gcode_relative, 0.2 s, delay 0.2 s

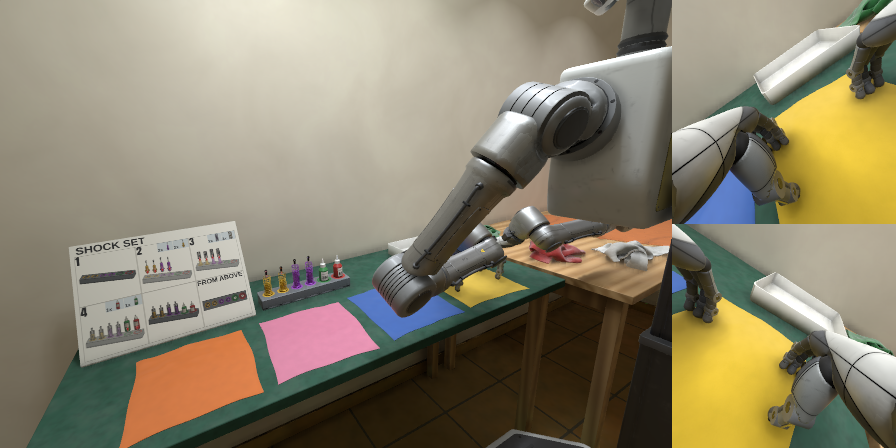R 412 -120 19, 1 9 -100, 100 -7 0, 59, tips 12 13 134, 25 89 135, 6 89 135, -11 89 131. L 424 52 19, 0 -9 -100, -100 7 0, 60, tips 12 -13 134, 25 -88 135, 6 -89 135, -11 -89 131. Base. Camera -236 790 482, 87 -43 -25, -46 -89 -6

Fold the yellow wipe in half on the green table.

T1 G91 G1 X0.0 Y0.0 Z0.0 A0.0 B0.0 C0.0 S59.6
T1 M100 (thumb) 0.3 1.0 0.0
T1 M100 (ring) 0.0 -0.9 0.0
T2 G91 G1 X-0.4 Y-0.1 Z-0.8 A0.0 B0.0 C0.0 S59.6
T2 M100 (thumb) 0.0 -1.2 -0.5
T2 M100 (index) 0.0 1.1 0.0
T2 M100 (middle) 0.8 0.9 0.6
T2 M100 (ring) 0.0 0.9 0.0
